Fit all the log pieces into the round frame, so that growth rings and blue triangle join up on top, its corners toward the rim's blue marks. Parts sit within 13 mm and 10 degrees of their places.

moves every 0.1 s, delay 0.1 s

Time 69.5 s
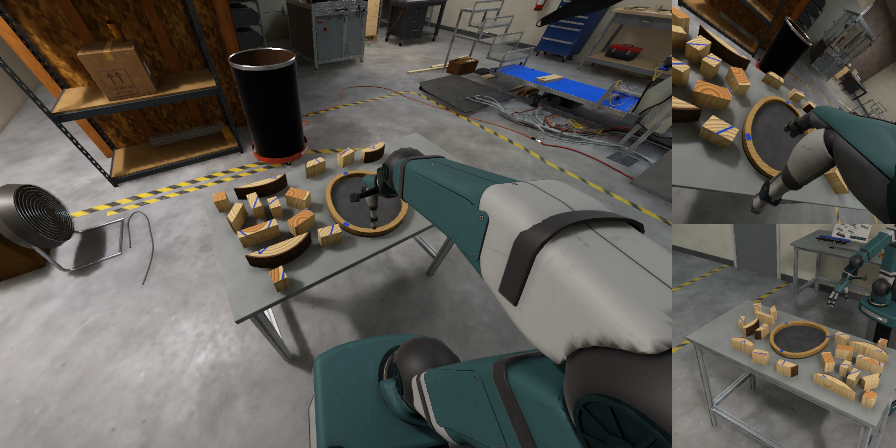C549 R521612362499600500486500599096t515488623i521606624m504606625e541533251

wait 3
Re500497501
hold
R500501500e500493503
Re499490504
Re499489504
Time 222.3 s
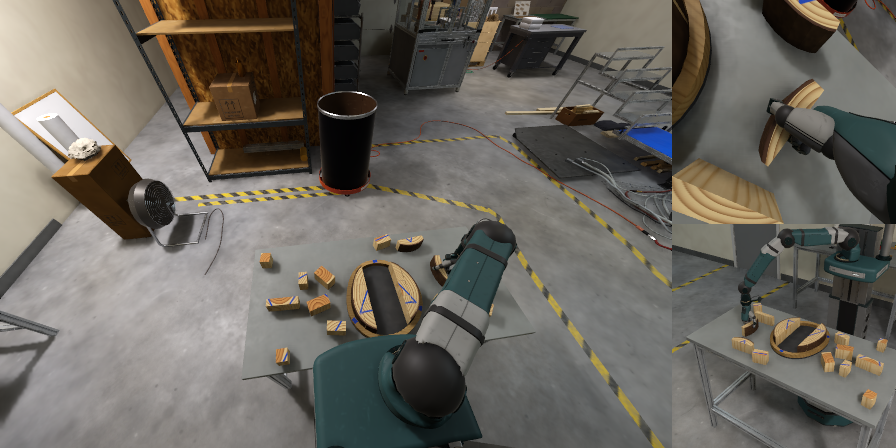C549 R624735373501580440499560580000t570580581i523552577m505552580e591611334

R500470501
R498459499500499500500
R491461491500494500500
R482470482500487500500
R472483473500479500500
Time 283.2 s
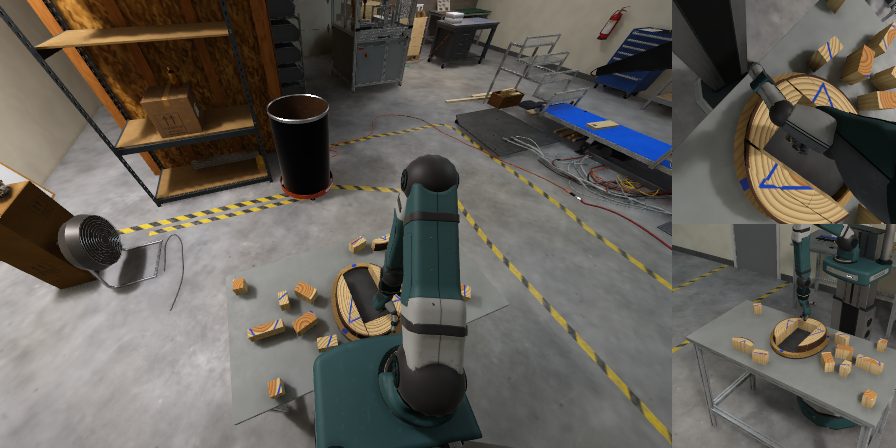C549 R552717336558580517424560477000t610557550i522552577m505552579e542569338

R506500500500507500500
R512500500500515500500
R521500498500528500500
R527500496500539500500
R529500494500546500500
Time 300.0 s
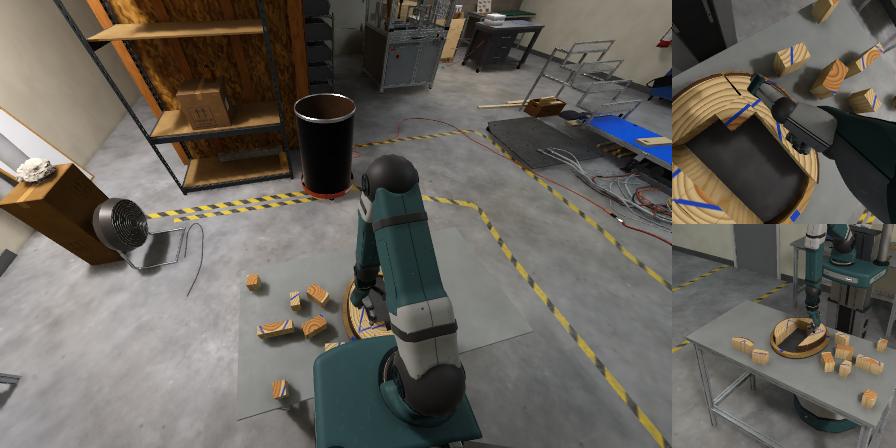C549 R531715340556580523426560470000t603559559i522552577m505552579e524567334

hold
hold
R500500500
hold
hold
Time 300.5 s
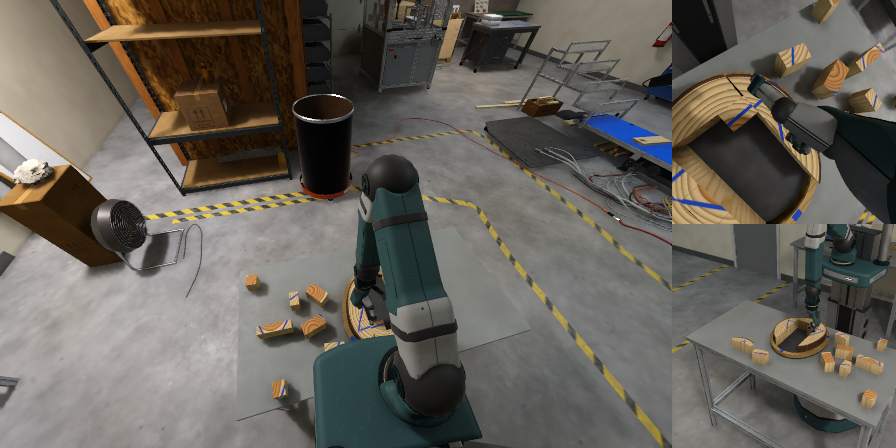C549 R531715340556580523426560470000t603559559i522552577m505552579e523567335

hold
hold
R502500510
R504501523
R507503542
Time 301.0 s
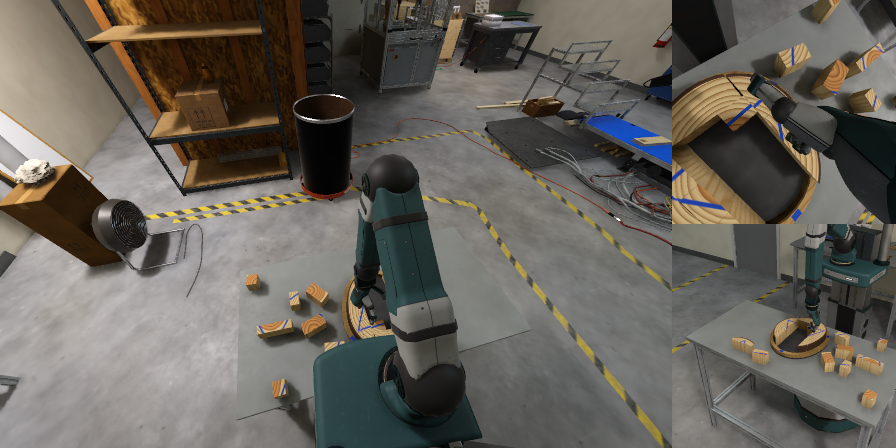C549 R531715342556580523426560470000t603559559i522552577m505552579e524567336

R510504558500499500500
R511504567500497500500
R511503570500496500500
R511503571500496500500
R511504571501495500500
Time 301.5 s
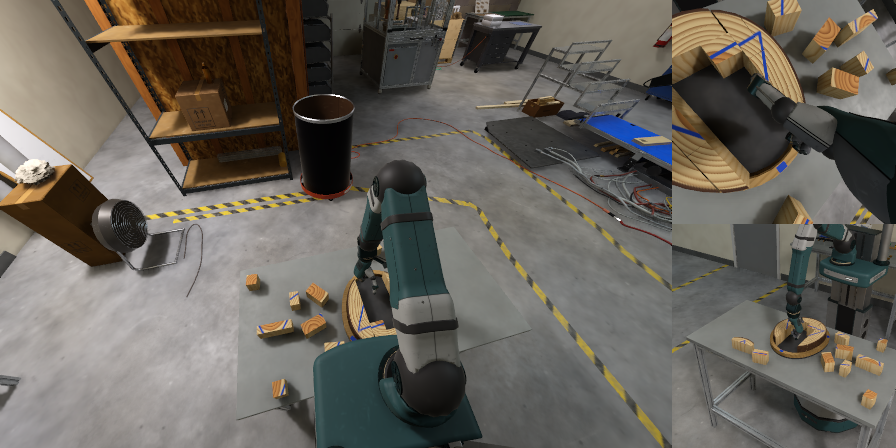C549 R536716373555580524427560467000t603559559i522552577m505552579e530575342

R510504570501494500500
R509504564501495500500
R506502547501496500500
R503501529501497500500
R502500515
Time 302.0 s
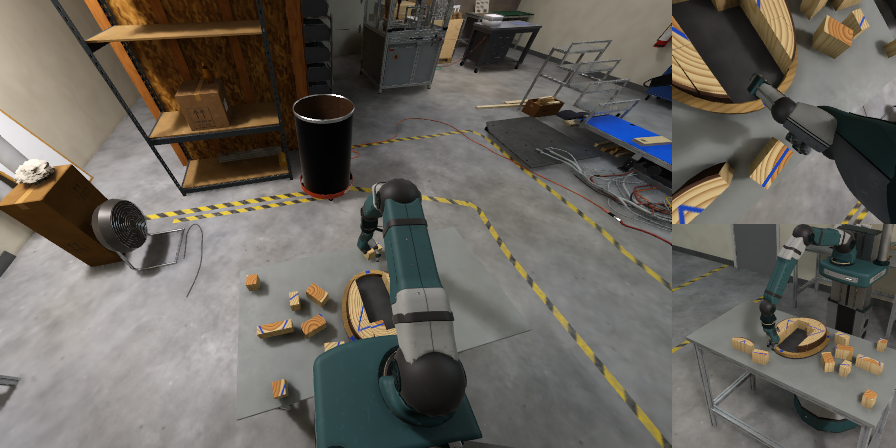C549 R541719407553580528430560460000t603559559i522552577m505552579e534592349

R501500506
R500500502
hold
hold
hold
R507498511500501500500t500500499
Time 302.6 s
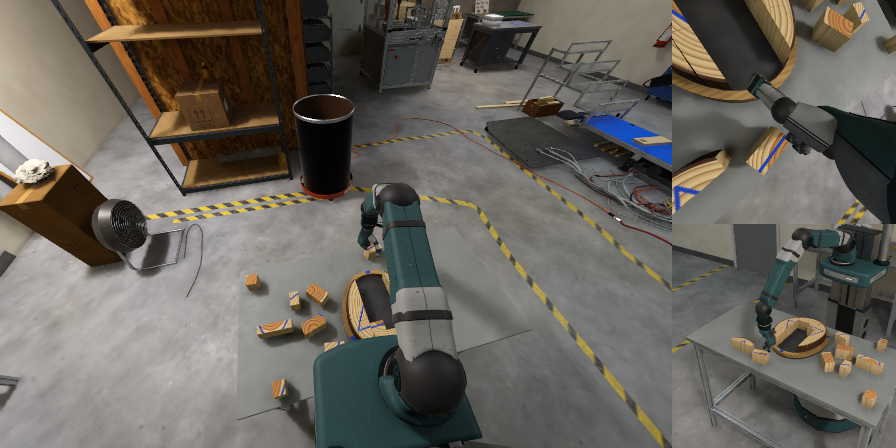C549 R541719412552580530431560460000t603559559i522552577m505552579e535595350

R514496523500502500500
R518497531500503500500
R518501532500503500500
R512514521501502500500
R505528508501501500500
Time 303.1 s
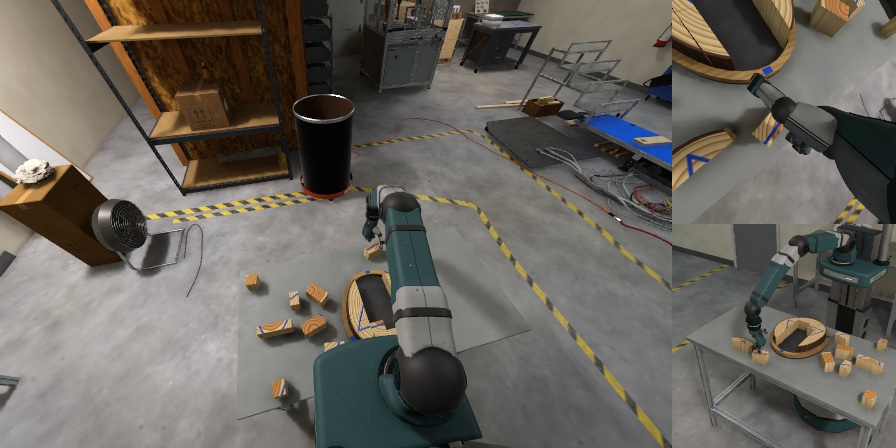C549 R548718423553580527429560462000t603559558i522552577m505552579e538606352

R501534501
R500533500
R500525500
R500516500
R500507500
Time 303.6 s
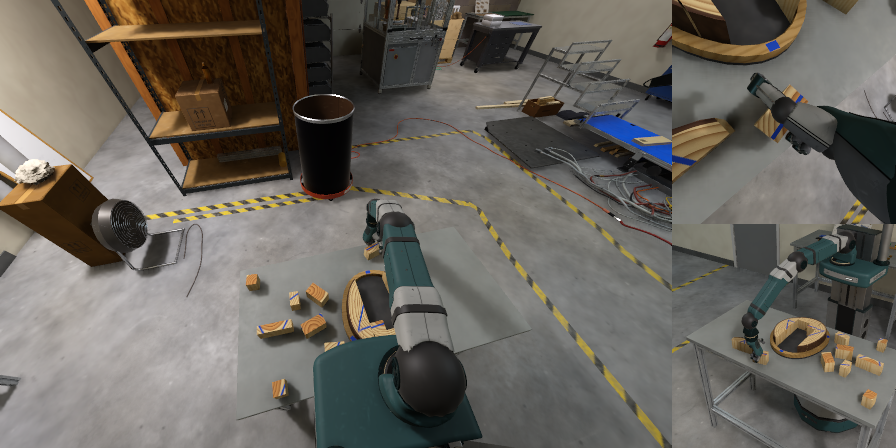C549 R549733425554580527429560463000t603559558i522552577m505552579e539623352

hold
hold
R500500500t503486508
Rt501487510
Rt491503514
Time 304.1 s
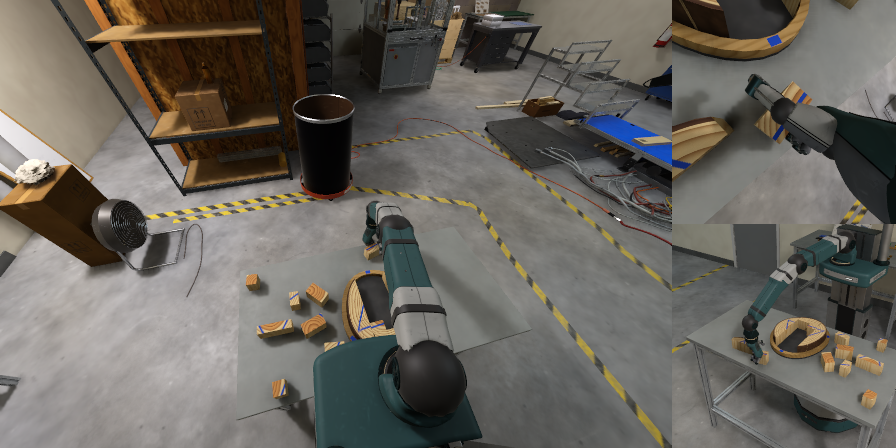C549 R549735425553580528429560463000t605552562i522552577m505552579e539625352

Rt486512514
Rt486512512
Rt485512509
Rt486513505
Rt487514502
